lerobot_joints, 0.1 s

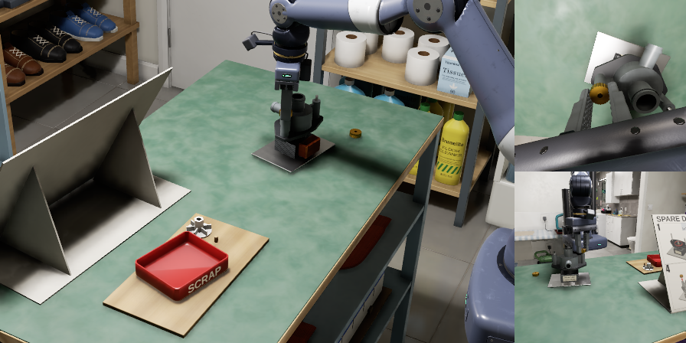R joints 22 54 50 0 76 -37, 612 -224 128, 0 0 -100, 25 -97 0, 24. Torso joints 527. Camera 158 1270 969, 27 -80 -54, -94 -34 3
{"j1.pos": 22.1, "j2.pos": 53.8, "j3.pos": 50.0, "j4.pos": 0.0, "j5.pos": 76.2, "j6.pos": -36.6, "grip.pos": 22, "t1.pos": 526.5}

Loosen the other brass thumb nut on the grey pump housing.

{"j1.pos": 22.1, "j2.pos": 54.0, "j3.pos": 49.8, "j4.pos": -0.1, "j5.pos": 76.3, "j6.pos": -66.6, "grip.pos": 0, "t1.pos": 526.5}
